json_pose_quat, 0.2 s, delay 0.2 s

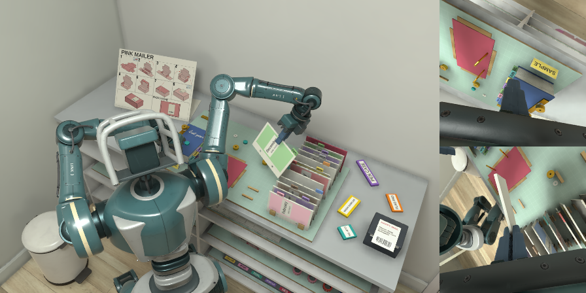R 67 -519 297, 19 36 -91, 14 -93 -34, 3. L 332 -222 147, 9 -41 -91, 76 62 -20, 0. Base. Camera -722 157 1233, 64 -34 -69, -47 -88 1
{"right": {"position": [0.067, -0.519, 0.297], "rotation": [0.179, -0.977, -0.053, -0.106], "gripper": 0.003}, "left": {"position": [0.332, -0.222, 0.147], "rotation": [0.130, 0.403, 0.889, -0.172], "gripper": 0.000}, "base": [0.000, 0.000, 0.000]}

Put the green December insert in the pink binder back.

{"right": {"position": [0.107, -0.488, 0.268], "rotation": [0.271, -0.947, 0.060, -0.159], "gripper": 0.000}}
